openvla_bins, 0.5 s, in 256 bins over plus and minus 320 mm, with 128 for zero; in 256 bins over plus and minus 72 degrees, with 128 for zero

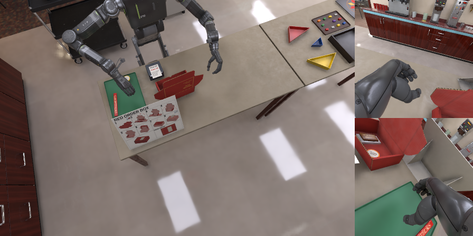R -351 -213 1350, 3 35 94, 75 61 -26, 72, tips 15 3 124, 21 90 125, 4 90 125, -13 91 122, -28 92 108. L 238 -331 1294, -40 79 47, -80 -55 23, 28, tips 15 -25 124, 21 -68 125, 4 -68 125, -12 -68 121, -28 -71 109. Base. Camera 1309, -3 -35 -94

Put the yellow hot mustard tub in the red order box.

117 131 127 128 132 140 192 128 128 128 128 128 128 128 128 128 128 128 128 128 128 128 128 128 128 128 128 128 74 128 128 128 128 128 128 128 128 128 128 128 128 128 128 128 128 128 128
